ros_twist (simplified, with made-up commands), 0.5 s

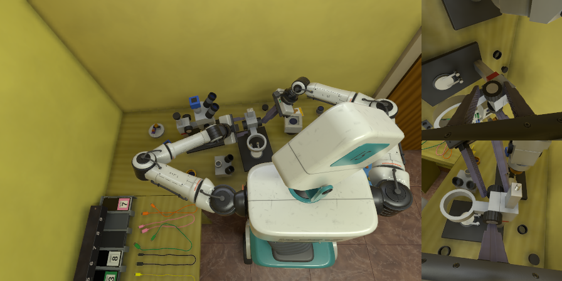R 505 69 176, -10 54 -83, 99 17 -1, 0. L 480 175 179, 52 -46 -72, 84 17 51, 58. Base. Camera -135 156 1240, 45 15 -88, 2 -99 -16

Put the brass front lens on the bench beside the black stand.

right_twist: {linear: {x: 0.003, y: -0.037, z: 0.014}, angular: {x: -0.01, y: 0.00, z: 0.00}}
right_gripper: {position: 0.000}
left_twist: {linear: {x: -0.020, y: 0.029, z: 0.023}, angular: {x: -0.01, y: 0.02, z: 0.00}}
left_gripper: {position: 0.058}
cmd_vel: {linear: {x: 0.000, y: 0.000}, angular: {z: 0.000}}
